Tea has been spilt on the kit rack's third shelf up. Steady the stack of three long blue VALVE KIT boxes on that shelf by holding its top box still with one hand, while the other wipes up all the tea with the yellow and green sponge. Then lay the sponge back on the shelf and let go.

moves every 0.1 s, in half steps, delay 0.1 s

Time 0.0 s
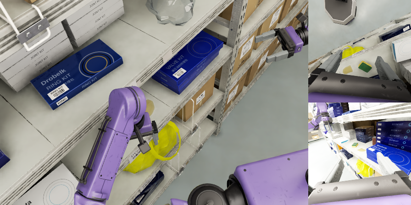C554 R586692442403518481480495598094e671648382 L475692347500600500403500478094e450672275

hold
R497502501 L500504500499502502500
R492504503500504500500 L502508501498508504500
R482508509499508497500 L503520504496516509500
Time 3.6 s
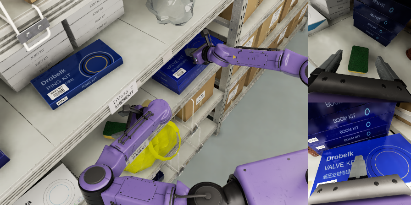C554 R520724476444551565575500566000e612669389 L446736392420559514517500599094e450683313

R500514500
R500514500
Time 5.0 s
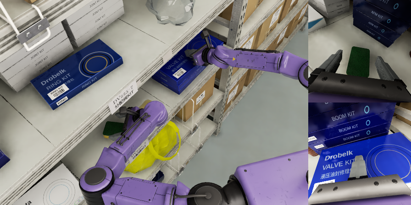C554 R520725477443550565575500566000e612671389 L442740392420558513516500599094e450685313

R501510498 L482536509
L491522505
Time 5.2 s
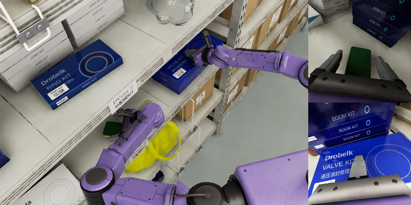C554 R520725477443550565575500566000e612671389 L439745393420558513516500599094e450686313

hold
hold
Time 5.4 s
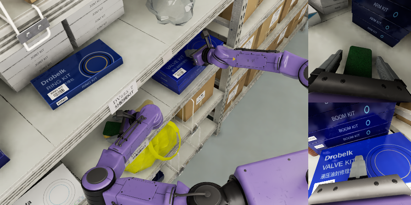C554 R520725477443550565575500566000e612671389 L438747394420558513516500599094e451687314

L499502502500500500460
L499500502500500500460
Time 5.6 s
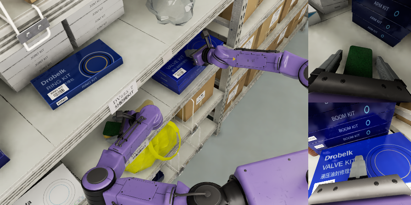C554 R520725477443550565575500566000e612671389 L438747394420558513516500599094e451687314

L499500502500500500460
L501500503500500500485
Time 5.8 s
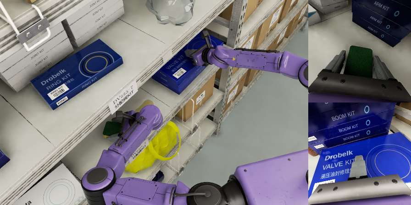C554 R520725476443550565575500566000e612671389 L438747394420558514516500599062e451687314

hold
hold
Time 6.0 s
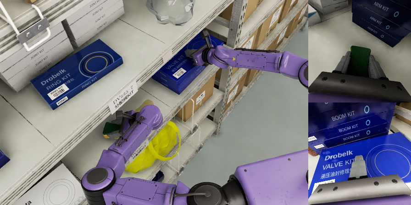C554 R520725476443550565575500566000e612671389 L438747394420558514516500599049e451687314

hold
hold
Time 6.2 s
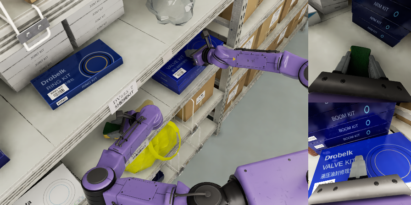C554 R520725476443550565575500566000e612671389 L438747394420558514516499599049e451687314

L499492502
L502482505498504499500
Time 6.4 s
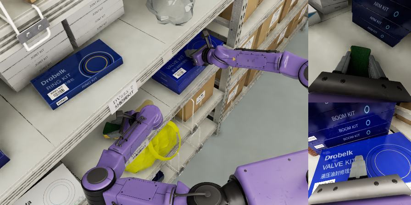C554 R520725476443550565575500566000e612671389 L438747394420558514516500599049e451687314

L511472514498514499500
L524468529500526500500
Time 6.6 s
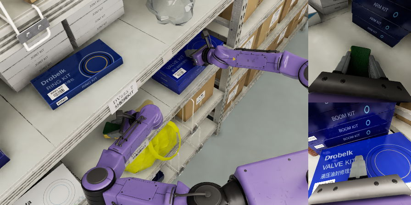C554 R520725476443550565575500566000e612671389 L438746394420558514517500599049e451686314

L542474547500544500500
L557486561500558500500
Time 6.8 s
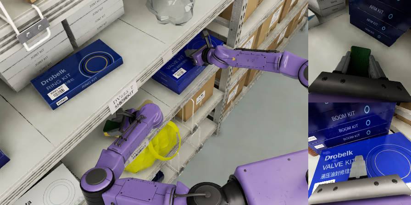C554 R520725476443550565575500566000e612671389 L439744395421559518522500598049e450685313

L564496569500566500500
L565504567500566500500
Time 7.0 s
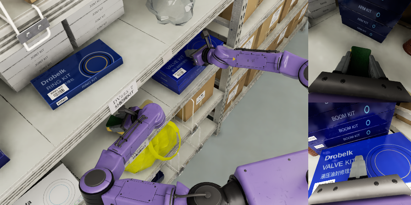C554 R520725476443550565575500566000e612671389 L443742399424559528535500594049e450685312

L552518554500552500500
L539534539500538500500
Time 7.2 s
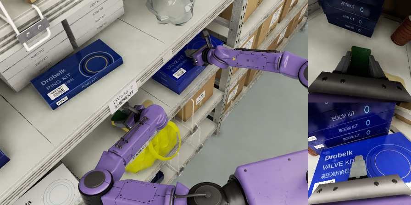C554 R520725476443550565575500566000e612671389 L448742405431559542552500586049e450685311

L522540524501522498500e503520499
L510538511
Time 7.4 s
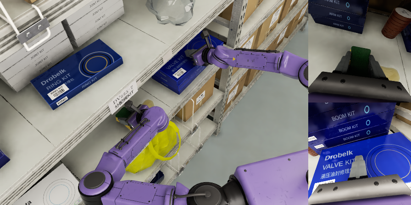C554 R520725476443550565575500566000e612671389 L452744409436559550562500578049e450686311

L504524506
L502514501500502500500
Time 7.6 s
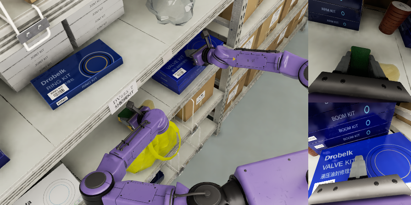C554 R520725477443550565575500566000e612671389 L453747410439559553565500576049e450687311

hold
hold
